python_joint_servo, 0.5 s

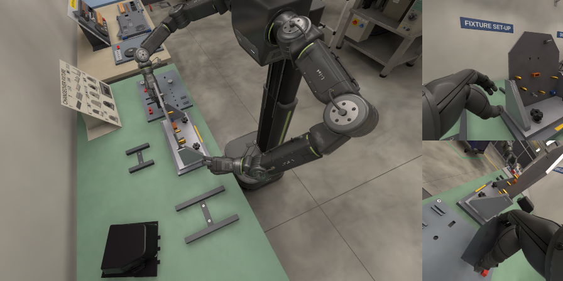R joints 65 46 -82 75 111 -59 -76, 546 -201 999, 6 -1 -100, 1 100 -1, 81, tips 13 -9 103, 18 91 103, 3 85 105, -11 85 102, -24 89 84. L joints 65 83 -114 101 54 36 54, 446 314 1035, 30 -73 -62, -89 2 -46, 30, tips 12 -18 104, 20 -61 106, 5 -61 106, -8 -34 55, -18 -33 50. Torso joints 890. Base. Camera 522 691 1701, -14 -56 -82, -92 38 -11
right.servo_j([1.134, 0.799, -1.424, 1.302, 1.938, -1.024, -1.321])
right.gripper.move(0.081)
right.move_thumb(0.013, -0.009, 0.103)
right.move_index(0.018, 0.091, 0.103)
right.move_middle(0.003, 0.085, 0.105)
right.move_ring(-0.011, 0.085, 0.102)
right.move_little(-0.024, 0.089, 0.084)
left.servo_j([1.126, 1.448, -1.986, 1.764, 0.941, 0.625, 0.945])
left.gripper.move(0.030)
left.move_thumb(0.012, -0.018, 0.104)
left.move_index(0.020, -0.061, 0.106)
left.move_middle(0.005, -0.061, 0.106)
left.move_ring(-0.008, -0.034, 0.055)
left.move_little(-0.018, -0.033, 0.050)
torso.move(0.890)
base.move(0.000, 0.000, 0.000)

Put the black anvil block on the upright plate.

right.servo_j([1.045, 1.142, -1.550, 2.059, 1.242, -0.513, -0.802])
right.gripper.move(0.070)
right.move_thumb(0.012, 0.024, 0.106)
right.move_index(0.018, 0.072, 0.108)
right.move_middle(0.003, 0.075, 0.106)
right.move_ring(-0.010, 0.076, 0.103)
left.servo_j([1.129, 1.449, -1.985, 1.765, 0.940, 0.622, 0.948])
left.move_thumb(0.012, -0.017, 0.104)
left.move_little(-0.017, -0.033, 0.050)
torso.move(0.889)
